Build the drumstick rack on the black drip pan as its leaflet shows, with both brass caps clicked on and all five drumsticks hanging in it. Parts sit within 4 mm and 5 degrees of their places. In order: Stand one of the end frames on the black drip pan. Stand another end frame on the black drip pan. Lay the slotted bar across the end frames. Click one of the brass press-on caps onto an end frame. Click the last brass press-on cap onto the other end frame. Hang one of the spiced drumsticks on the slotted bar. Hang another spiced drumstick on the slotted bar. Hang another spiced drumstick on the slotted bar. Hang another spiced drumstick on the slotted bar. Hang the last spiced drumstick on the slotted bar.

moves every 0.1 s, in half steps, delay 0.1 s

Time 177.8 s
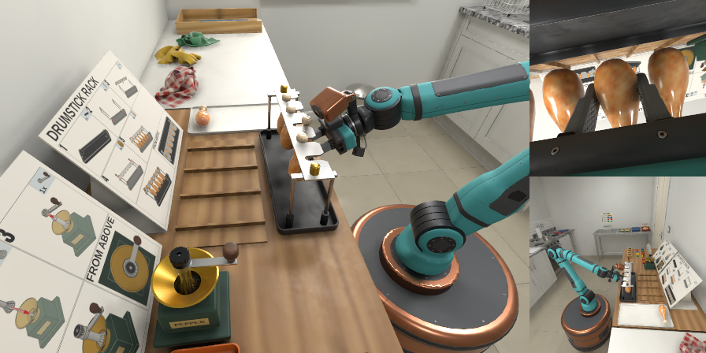C541 R523614409412541476527500404044

R472500497
R482504500
R490504500
hold
hold
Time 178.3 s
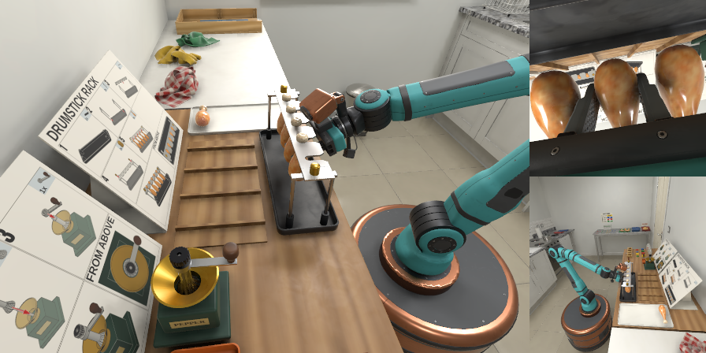C541 R519615409412541476527500404044

hold
hold
hold
R502498500500500500510
hold
hold
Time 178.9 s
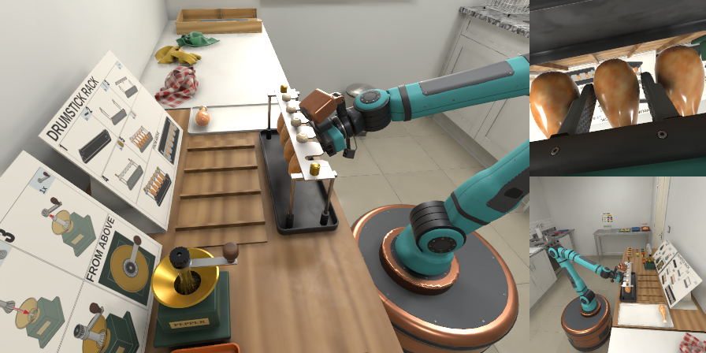C541 R519615409412541476527500404054

hold
R512498503
R531496510
R554494515
R569490519
R570490517
